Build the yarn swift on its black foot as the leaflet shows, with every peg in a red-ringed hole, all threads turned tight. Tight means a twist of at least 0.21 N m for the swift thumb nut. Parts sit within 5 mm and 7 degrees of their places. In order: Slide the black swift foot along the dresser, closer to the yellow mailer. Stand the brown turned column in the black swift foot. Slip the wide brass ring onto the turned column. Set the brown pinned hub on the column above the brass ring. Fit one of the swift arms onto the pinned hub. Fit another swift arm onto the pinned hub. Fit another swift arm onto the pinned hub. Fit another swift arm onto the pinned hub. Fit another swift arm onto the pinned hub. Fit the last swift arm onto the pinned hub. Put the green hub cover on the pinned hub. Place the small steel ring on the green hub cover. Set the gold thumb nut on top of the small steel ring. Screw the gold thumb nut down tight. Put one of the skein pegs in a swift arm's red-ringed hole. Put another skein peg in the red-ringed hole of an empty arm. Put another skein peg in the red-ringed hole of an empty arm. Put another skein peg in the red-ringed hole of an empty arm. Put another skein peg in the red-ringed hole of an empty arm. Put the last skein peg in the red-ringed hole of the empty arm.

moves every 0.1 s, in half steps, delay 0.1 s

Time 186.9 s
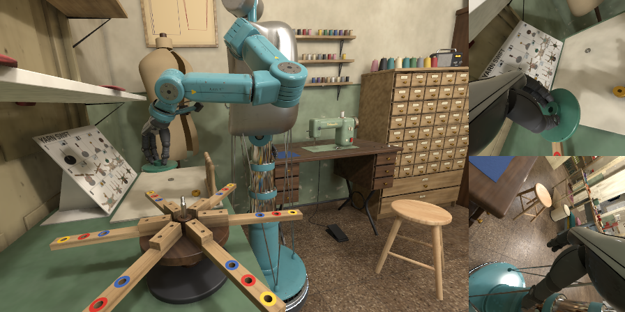C513 R543583573491596473598504482096t515488623i521606624m504606625e581501598 L446538400500600501584501445024t516472624i524432625m507433625e534491396

L551490404
L551490404
L549490404
L549490404
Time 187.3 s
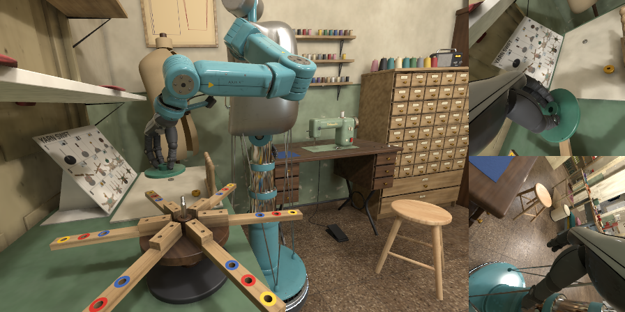C513 R543583573491596473598504482096t515488623i521606624m504606625e581501598 L456535380500600501584501445024t516472624i524432625m507433625e538487395

L551490404
L551490404
L547492408
L540496423
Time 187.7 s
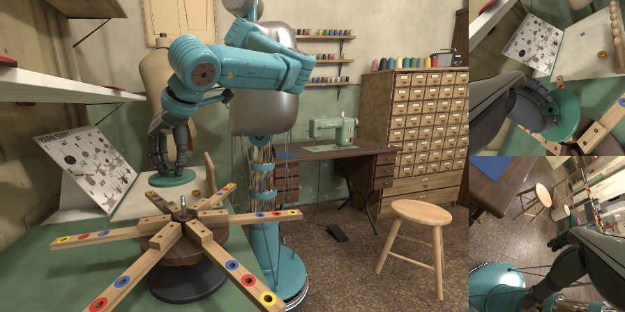C513 R543583573491596473598504482096t515488623i521606624m504606625e581501598 L467533359500600501584501445024t516472624i524432625m507433625e536483392

L530500441
L517508465
L508516486496500498500
L502514496
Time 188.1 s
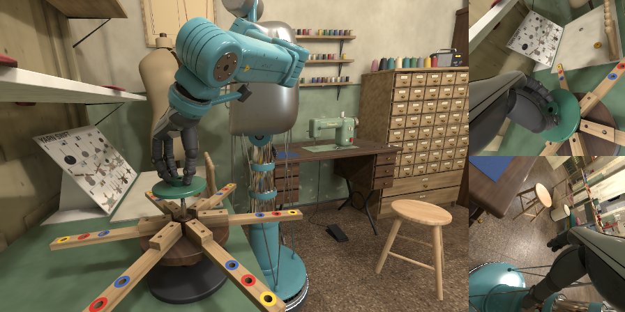C513 R543583573491596473598504482096t515488623i521606624m504606625e581501598 L474534346499600501584501445024t516472624i524432625m507433625e530480388

hold
L500502500
hold
hold
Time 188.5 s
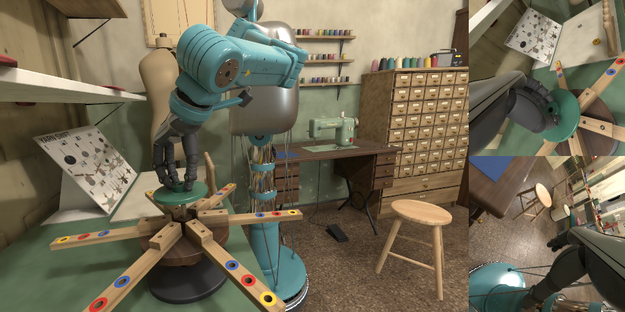C513 R543583573491596473598504482096t515488623i521606624m504606625e581501598 L474536346500600499584500445024t516472624i524432625m507433625e530480388

L500498500
hold
L500498502
L500500504
L502502502
L500504502
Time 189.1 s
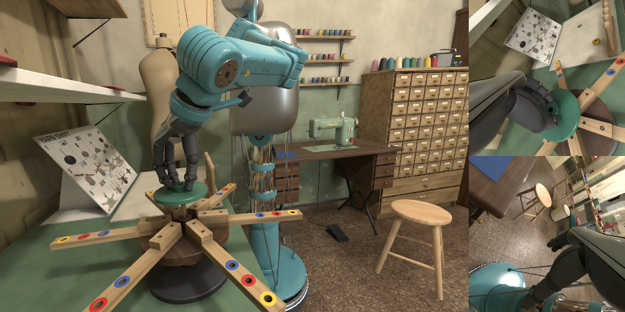C513 R543583573491596473598504482096t515488623i521606624m504606625e581501598 L474536346500600499584499445024t516472624i524432625m507433625e530481389

L500506502
L500508500
L500508500
L500508500
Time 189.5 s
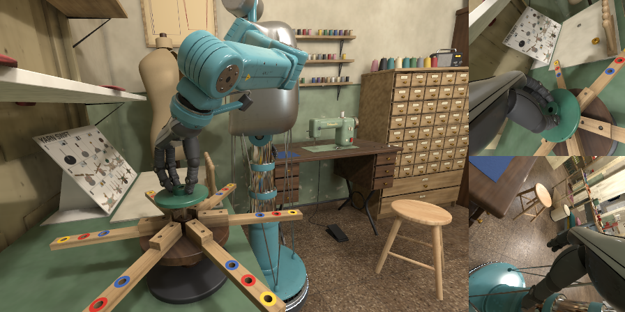C513 R543583573491596473598504482096t515488623i521606624m504606625e581501598 L474538346500600499584499445024t516472624i524432625m507433625e530481389

hold
hold
hold
L498506500
L498512500
